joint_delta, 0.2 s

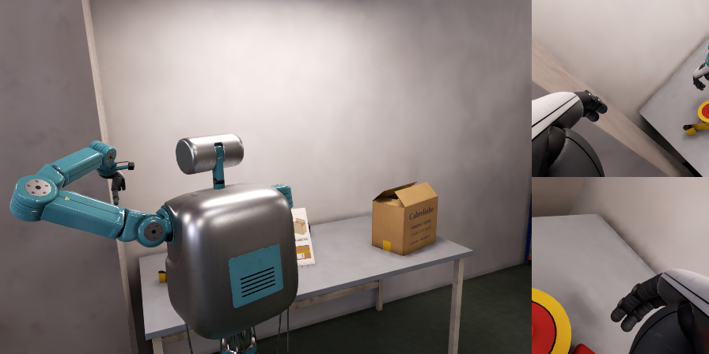R joints 86 19 -117 64 54 -35 76, 633 -135 855, 0 8 -100, 100 0 0, 50, tips 15 14 124, 23 79 125, 6 79 125. L joints -2 114 46 127 110 -67 36, 375 247 1282, 8 -3 -100, -94 34 -9, 96, tips 15 36 106, 21 -129 107, 4 -130 108. Torso joints 353. Base. Camera -983 510 1607, 81 -55 -21, -57 -82 -5

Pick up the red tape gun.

R456469486431487541507501t500500500i500500500m500500500 L500499500501499500500500t500500500i500500500m500501500 B500500500
